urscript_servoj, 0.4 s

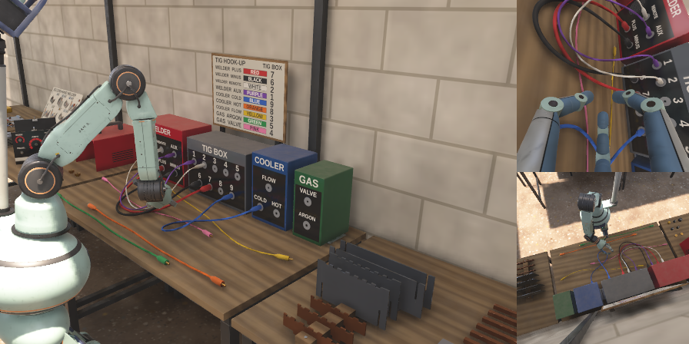R joints 26 33 139 -73 -64 62, 409 18 97, 61 63 -49, 79 -42 44, 32, tips 0 -24 147, 21 12 146, -21 12 147. Torso joints 276. Base. Camera -529 -1393 782, 68 66 -33, 70 -71 1
servoj([0.4474, 0.5730, 2.4227, -1.2685, -1.1130, 1.0852])
rq_move(197)
set_thumb([0.000, -0.024, 0.147])
set_index([0.021, 0.012, 0.146])
set_middle([-0.021, 0.012, 0.147])
set_torso([0.276])
set_base([0.000, 0.000, 0.0000])

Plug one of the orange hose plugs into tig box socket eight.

servoj([0.2416, 0.4811, 2.4920, -1.4188, -0.9958, 1.1001])
rq_move(196)
set_index([0.021, 0.013, 0.146])
set_middle([-0.021, 0.013, 0.147])
set_base([0.000, 0.000, 0.0001])
